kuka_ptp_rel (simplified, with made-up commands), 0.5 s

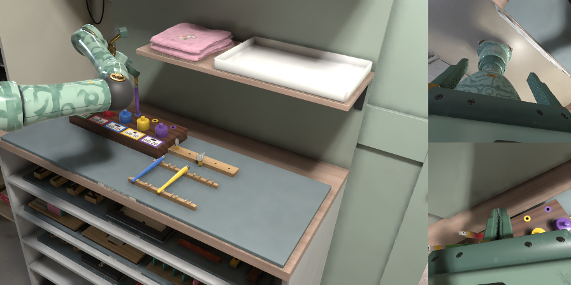R joints 84 49 -70 91 68 -107 -71, 646 -404 1067, 57 -48 -67, -64 -77 1, 3. L joints 132 13 -87 100 164 -116 128, 349 -1 1213, 0 0 -100, 0 -100 0, 110. Torso joints 325. Base. Camera -634 -789 1609, 85 7 -52, 11 -99 5

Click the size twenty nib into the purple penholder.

R: PTP_REL {A1 -0.65, A2 -0.10, A3 -0.28, A4 -0.08, A5 -0.81, A6 0.74, A7 0.20}
R: GRIP(0.5)
